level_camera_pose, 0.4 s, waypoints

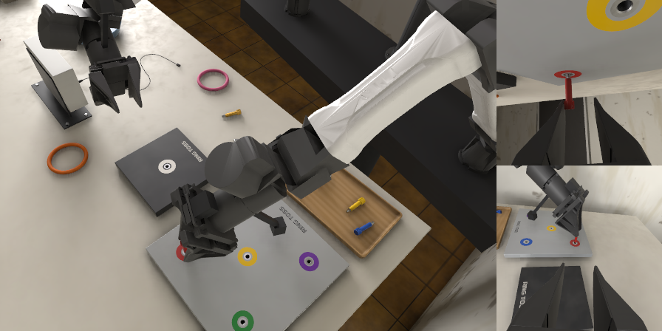R -185 438 441, 42 36 -83, -87 -10 -48, 36. L -73 549 232, -78 57 -24, 31 2 -95, 36. Camera 1406, 3 81 59, 100 -4 0
R454609360542536417413490452036 L482637308422557476531502405036

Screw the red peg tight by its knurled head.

L482637309445557439575503434035
